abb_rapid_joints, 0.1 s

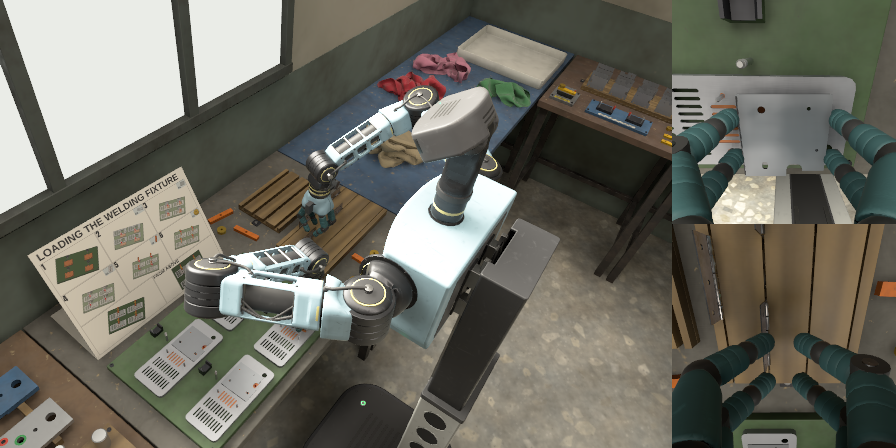R joints 96 40 -118 106 -93 65 65, 438 -156 71, 0 0 -100, -100 -1 0, 14, tips 19 -15 131, 19 15 131, -19 15 131, -19 -15 131. L joints 88 30 -121 126 -113 65 11, 298 80 30, 1 -1 -100, 0 -100 1, 67, tips 19 42 131, 19 -42 131, -19 -41 131, -19 42 131. Torso joints 766. Base. Camera -126 741 1139, 35 -62 -70, -81 -57 10
T_ROB_R: MoveAbsJ [95.7,40.4,-118.3,106.4,-93.0,65.1,65.2], vmax, fine, tool0;
T_ROB_R: g_MoveTo 13.8;
T_ROB_R: Set_thumb [18.8,-14.7,131.0];
T_ROB_R: Set_index [18.6,15.3,130.9];
T_ROB_R: Set_middle [-18.6,14.6,130.6];
T_ROB_R: Set_ring [-18.6,-15.0,131.2];
T_ROB_L: MoveAbsJ [87.8,30.3,-121.5,125.7,-112.7,65.1,10.9], vmax, fine, tool0;
T_ROB_L: g_MoveTo 66.8;
T_ROB_L: Set_thumb [18.6,41.5,131.3];
T_ROB_L: Set_index [18.6,-41.5,131.3];
T_ROB_L: Set_middle [-18.6,-41.2,131.2];
T_ROB_L: Set_ring [-18.6,41.7,131.2];
Set_torso [766.0];
Set_base [0.0,0.0,0.0];

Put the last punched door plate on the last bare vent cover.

T_ROB_R: MoveAbsJ [95.3,39.7,-118.4,105.1,-92.9,64.8,64.7], vmax, fine, tool0;
T_ROB_R: g_MoveTo 13.9;
T_ROB_R: Set_index [18.6,14.6,131.0];
T_ROB_R: Set_middle [-18.6,13.9,130.7];
T_ROB_L: MoveAbsJ [87.7,30.3,-121.6,125.5,-112.8,65.0,10.9], vmax, fine, tool0;
T_ROB_L: g_MoveTo 52.4;
T_ROB_L: Set_thumb [18.6,38.7,131.4];
T_ROB_L: Set_index [18.6,-37.3,131.3];
T_ROB_L: Set_middle [-18.6,-36.0,131.2];
T_ROB_L: Set_ring [-18.6,37.6,131.1];
Set_base [-0.1,0.0,0.0];
